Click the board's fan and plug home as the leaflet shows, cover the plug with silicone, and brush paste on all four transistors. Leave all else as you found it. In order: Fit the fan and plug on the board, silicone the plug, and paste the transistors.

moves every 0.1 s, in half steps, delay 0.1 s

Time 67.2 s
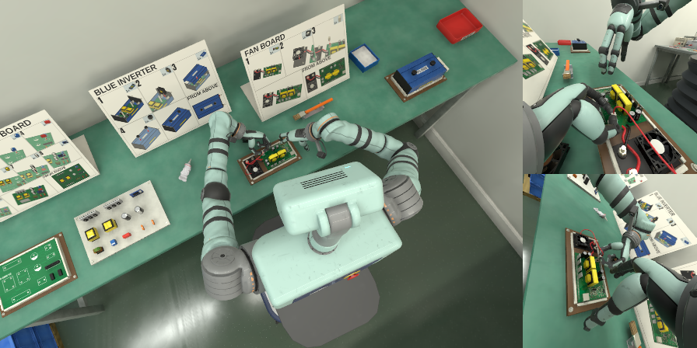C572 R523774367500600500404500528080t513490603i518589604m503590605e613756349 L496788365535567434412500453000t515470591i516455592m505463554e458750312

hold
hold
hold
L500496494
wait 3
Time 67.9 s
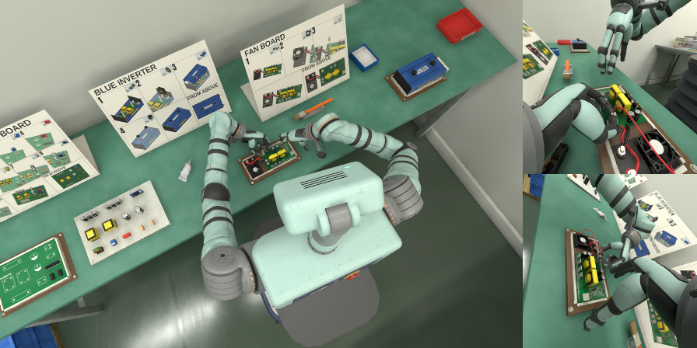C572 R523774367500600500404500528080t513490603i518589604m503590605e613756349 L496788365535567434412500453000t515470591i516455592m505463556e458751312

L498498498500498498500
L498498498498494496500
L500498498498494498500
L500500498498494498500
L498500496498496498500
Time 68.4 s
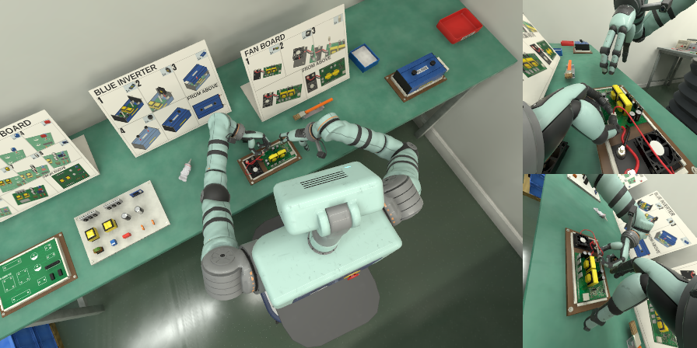C572 R523774367500600500404500528080t513490603i518589604m503590605e613756349 L496788365538566435414501450000t515470591i516455592m505463556e457752311

L498500496498496498500
L500500498498494496500
L500498498498494496500
L500498498498494498500
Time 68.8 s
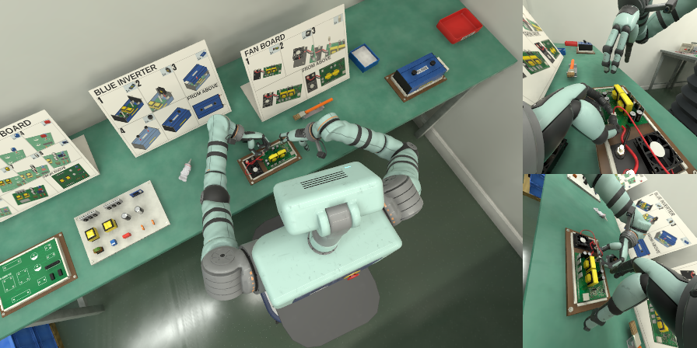C572 R523774367500600500404500528080t513490603i518589604m503590605e613756349 L496789365543563435416502446000t515470591i516455592m505463556e457753310

L498500498498496498500
hold
L500496496
hold
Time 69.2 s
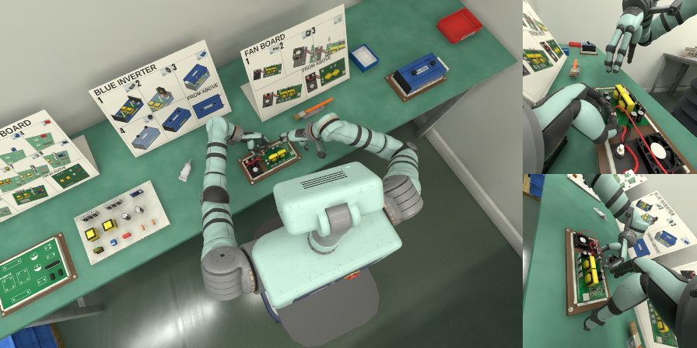C572 R523774367500600500404500528080t513490603i518589604m503590605e613756349 L496789365545562436417502444000t515470591i516455592m505463556e457753310

hold
hold
L500498498500498500500
hold
hold
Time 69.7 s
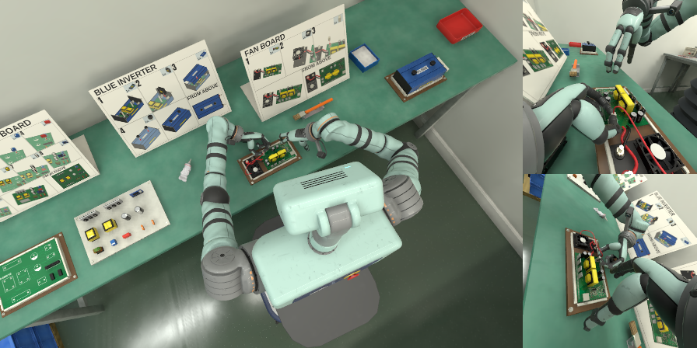C572 R523774367500600500404500528080t513490603i518589604m503590605e613756349 L496789365545562436418502444000t515470591i516455592m505463556e457753310

L500498496502500498500
L498502498
L498502498
L500502496
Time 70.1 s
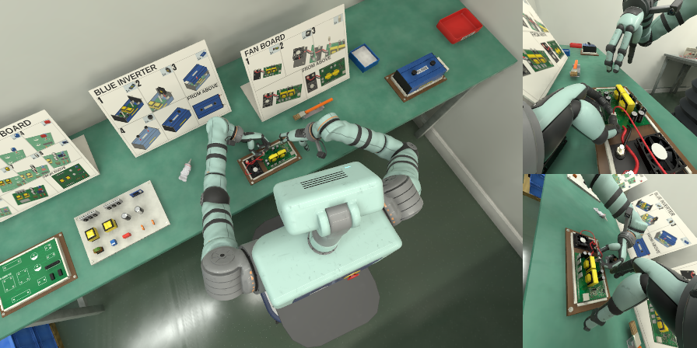C572 R523774367500600500404500528080t513490603i518589604m503590605e613756349 L496790365546562436418503444000t515470591i516455592m505463556e457753310

L500502496
hold
Lt501497499
hold
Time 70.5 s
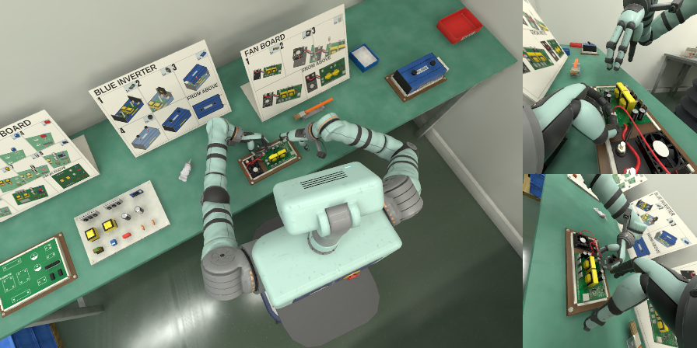C572 R523774367500600500404500528080t513490603i518589604m503590605e613756349 L496791365546562436418503443000t515470591i516455592m505463556e457753310

hold
Lt500498499i500502499
Lt499500500i500501500
Lt500501500i500499500
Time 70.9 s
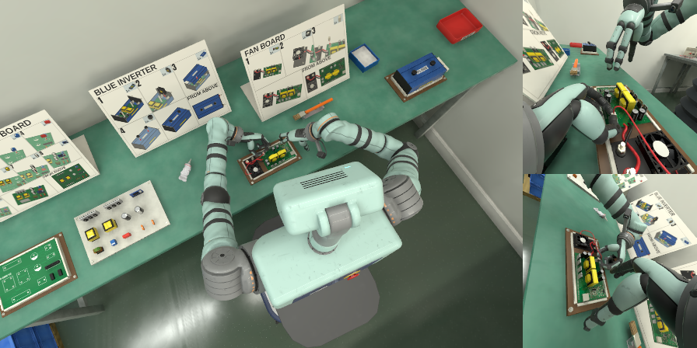C572 R523774367500600500404500528080t513490603i518589604m503590605e613756349 L496791365546562436418503443000t515470591i516455592m505463556e457753310

Lt500502500i500498500
Lt500503500i500497500
Lt500503500i500497500
Lt500503500i499495500m500500501
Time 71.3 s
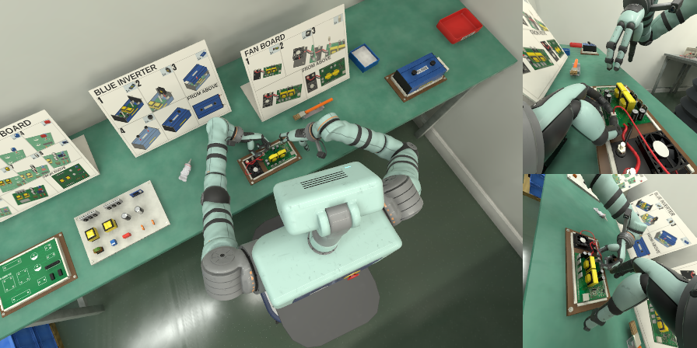C572 R523774367500600500404500528080t513490603i518589604m503590605e613756349 L496791365546562436418503444003t515473591i516452592m505462556e457753310

Lt500501500m500501504
hold
Lm500500504
L500494496504500504500m500500503
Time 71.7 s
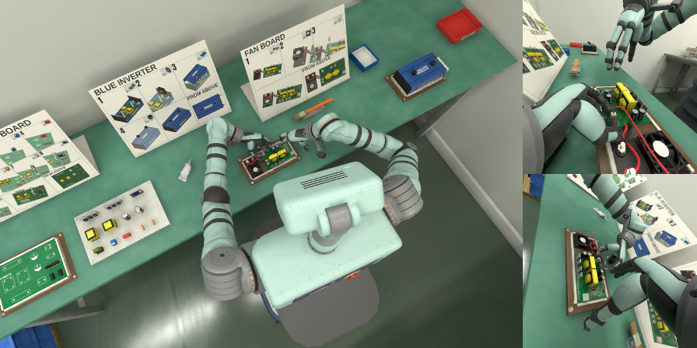C572 R523774367500600500404500528080t513490603i518589604m503590605e613756349 L496791365546562436418503444005t515474591i515448592m505463559e457753310

L500490494512500509500
L500488494519502511500
L500484494523502513500m500500501
L498484494523502515500e479512481
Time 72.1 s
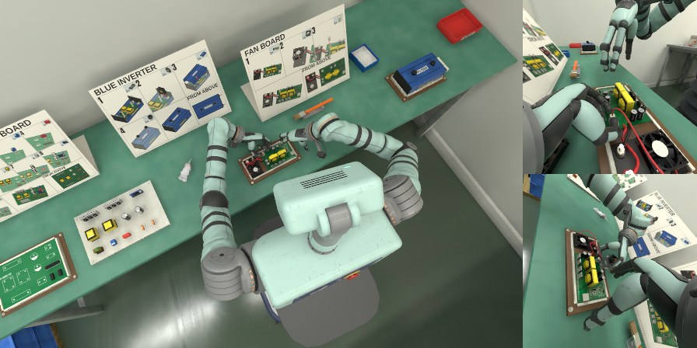C572 R523774367500600500404500528080t513490603i518589604m503590605e613756349 L496789365539574445417503445006t515474591i515448592m505464562e455757305

L498486494523504515500e471506484
L500488496525504515500e471502486
L500492496527504516500e471502486
L500492496527504518500e473500486
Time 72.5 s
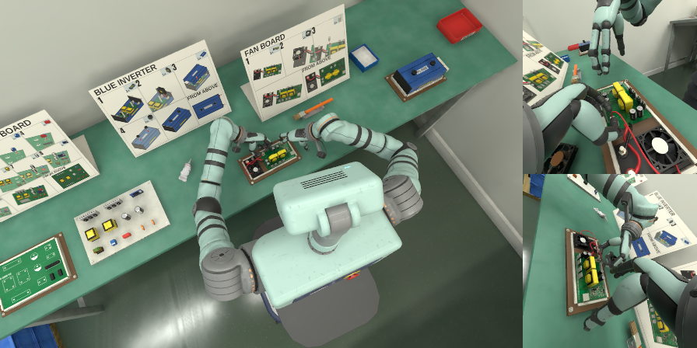C572 R523774367500600500404500528080t513490603i518589604m503590605e613756349 L496788365529586458415503447006t515474591i515448592m505464562e450759302

L502494496527502518500e479502487
L500494496529502518500
L500496496529504518500
L500496496527504518500
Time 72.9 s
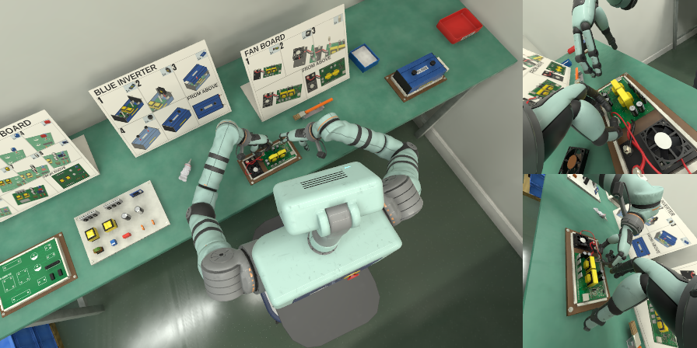C572 R523774367500600500404500528080t513490603i518589604m503590605e613756349 L495788365514597480413502450006t515474591i515448592m505464562e445760297

L500494498527504518500
L500496498525504517500
L500498496519502513500
L500498496514500509500
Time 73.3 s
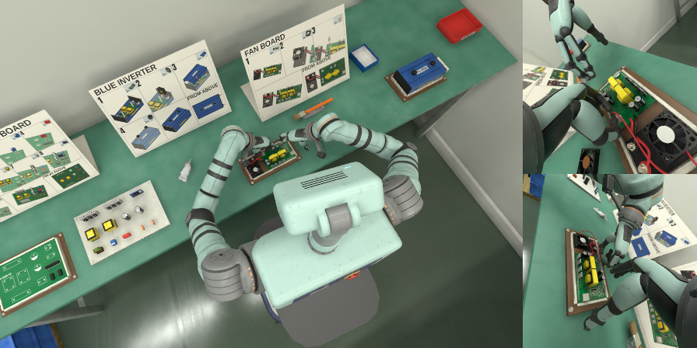C572 R523774367500600500404500528080t513490603i518589604m503590605e613756349 L495788366501600497412500452006t515474591i515448592m505464562e444763294

hold
hold
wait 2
Lt500497500i500503500
Lt500495500i500505500
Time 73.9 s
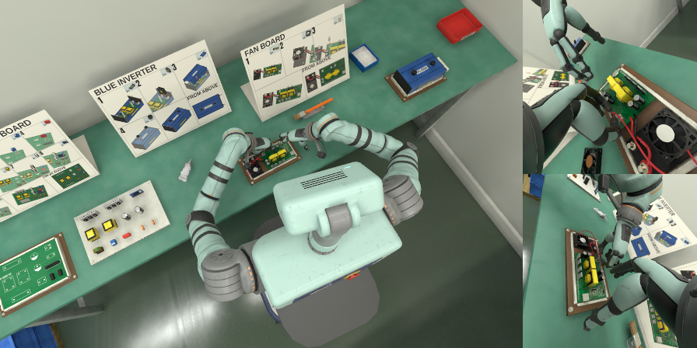C572 R523774367500600500404500528080t513490603i518589604m503590605e613756349 L495787366500600500412500452005t515474591i515448592m505464562e444763293

Li501505500
Lt500497500i501506500
Lt500497500i501506500
Lt500497500i501505499
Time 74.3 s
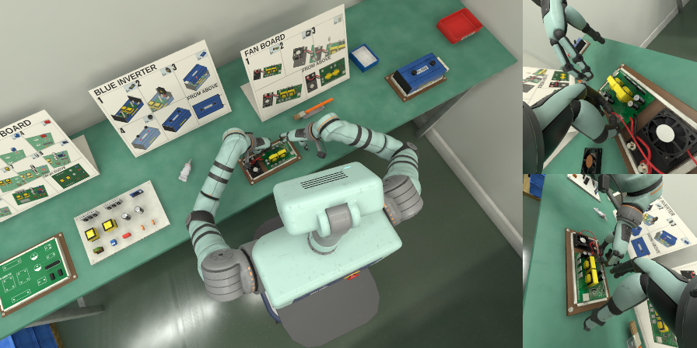C572 R523774367500600500404500528080t513490603i518589604m503590605e613756349 L495787366500600500412500452000t515469591i516454592m505464562e444763293

Lt500496499i501505498
L500502498t500496500i501505498
L500506500t500495499i500504498
L498508500t500500499i500501499
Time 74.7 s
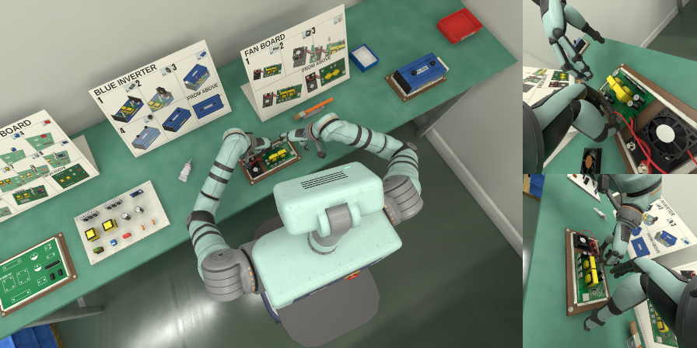C572 R523774367500600500404500528080t513490603i518589604m503590605e613756349 L495788366500600500412500452000t515467591i517458592m505463562e444763293

L498508498t500497498i500504498m500500499
L498510496t500494497i501506496m500500497
L498512498t500492497i501508496
L498514498i501507496m500500497
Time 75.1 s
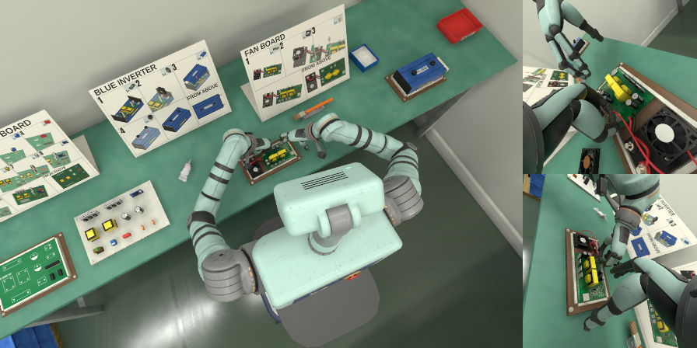C572 R524774367500600500404500528080t513490603i518589604m503590605e613756349 L495789366500600500412500452000t515467590i516458591m505463561e445764293

L498514498m500500497
L498516498
Lm500500497
hold
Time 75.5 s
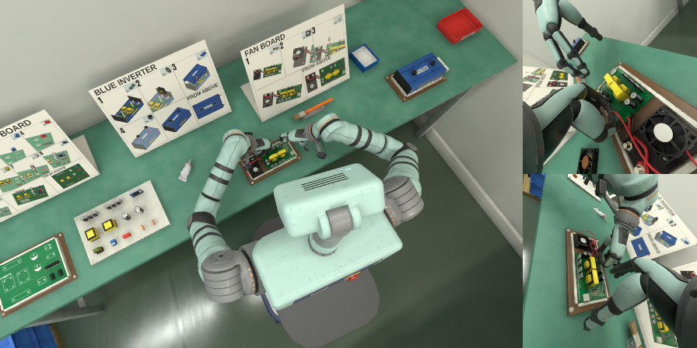C572 R523774366500600500404500528080t513490603i518589604m503590605e613756349 L495790366500600501412500452000t515466589i517459590m505463557e445764293

Lm500500498
Lm500500498
Lm500500498
L498510498t500494497
L498502498t500498499i500501499m500500501
L498490498t499507501i499491501m500500505
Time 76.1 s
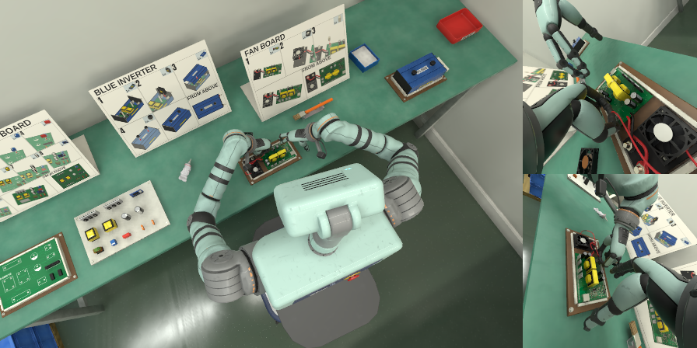C572 R523774367500600500404500528080t513490603i518589604m503590605e613756349 L495790366500600500412500452000t515466589i517459590m505463554e445764293

L500472498t499513502i498483502m500499507
L500460498t499514501i497483501m500499506e497488512
L500452498t499509500i498490500m500500504e495486514
L500454496
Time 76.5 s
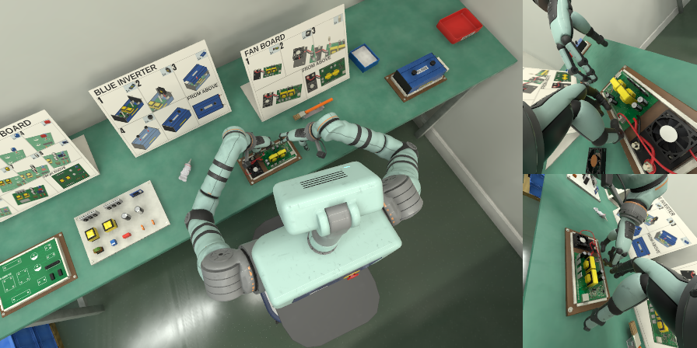C572 R523774367500600500404500528080t513490603i518589604m503590605e613756349 L495784366500600500412500452013t514479591i515442591m505463561e444762294

L500472496
L500490498
hold
hold
hold
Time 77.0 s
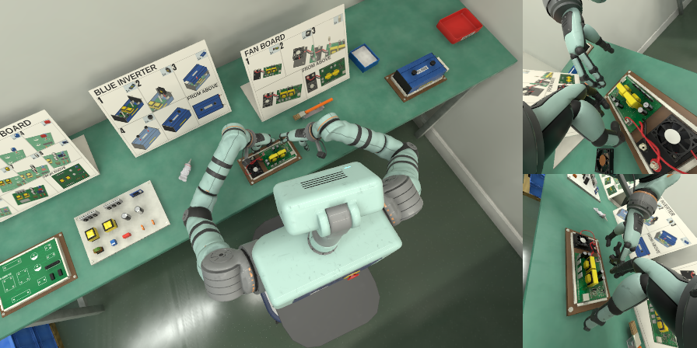C572 R523774367500600500404500528080t513490603i518589604m503590605e613756349 L495779366500600500412500452016t514481590i514441591m505463562e443760296

hold
Lt500500501i500499502m500500501
Lt501504507i499493509m499499510
Lt501515513i501482513m499492527
Lt501525512i503476510m498468539
Lt501525506i504481505m499450532
Lt498516500i502489500m499456515
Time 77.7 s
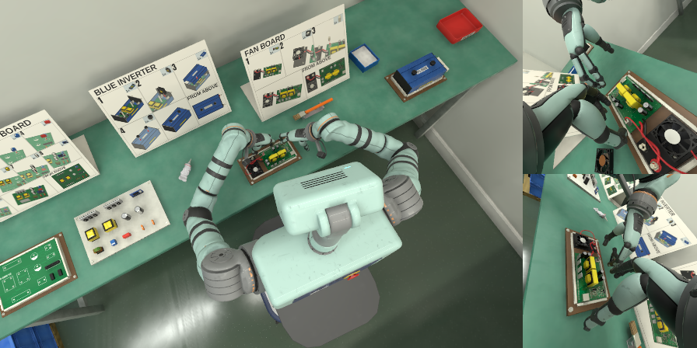C572 R523774367500600500404500528080t513490603i518589604m503590605e613756349 L495779366500600500412500452043t515494603i515422604m504455590e443760296

Li502495499m500474502
hold
Li501499500
L498496498500502500500t500495501i500504501m500502500
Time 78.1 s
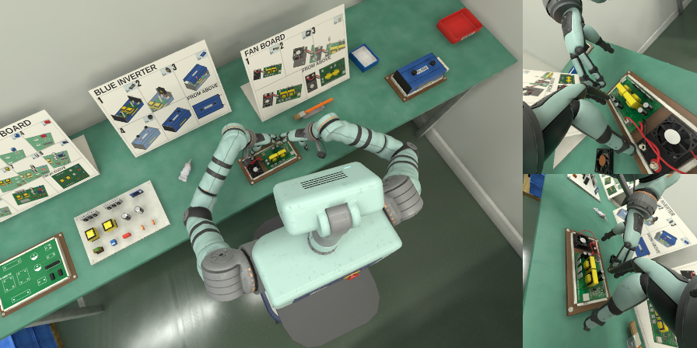C572 R523774367500600500404500528080t513490603i518589604m503590605e613756349 L495779366500600500412500452080t513510603i518411604m504411605e443760296

L480486493502508500500t500488501i500512501m500508500
L457476487504514500500t500484501i500515501m500512500
L431476480508520500500t500486500i500512500m500512500
L413482477510526501500t500494500i500505500m500512500e453488473
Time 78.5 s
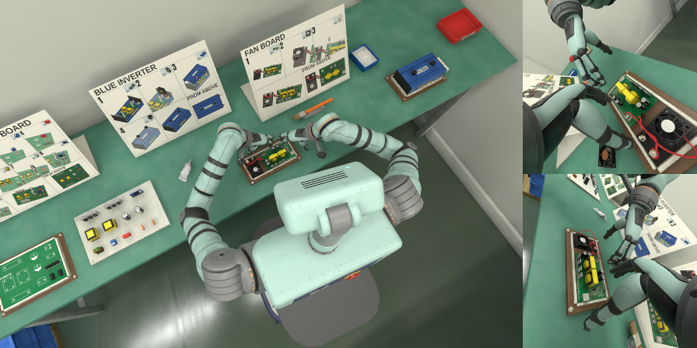C572 R524774367500600500404500528080t513490603i518589604m503590605e613756349 L491777365500600502410500457067t513500604i518422605m504418605e439758296

L405490475508530500500t500496500i500505500m500505500e456490469
L405494475508530500500m500505500e458488470
L405498475510530501500t500494500i500502500m499500500
L405498475510532503500t500499500i500501500m500501500
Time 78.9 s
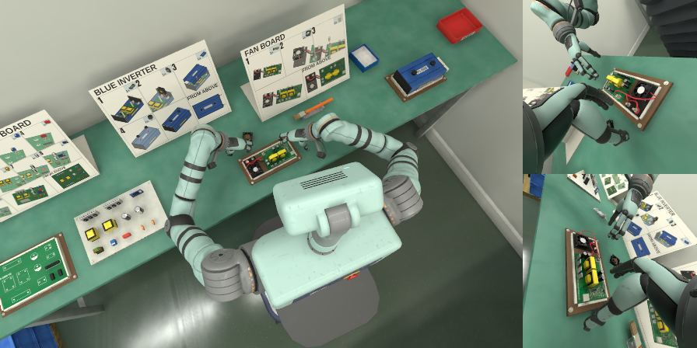C572 R523774367500600500404500528080t513490603i518589604m503590605e613756349 L471775360501600509403503477051t513492604i518429605m504428605e429756289

L405498475508532502500m500502500
L403498474508530500500
L403498474510530501500e473480482
L405498475510530503500
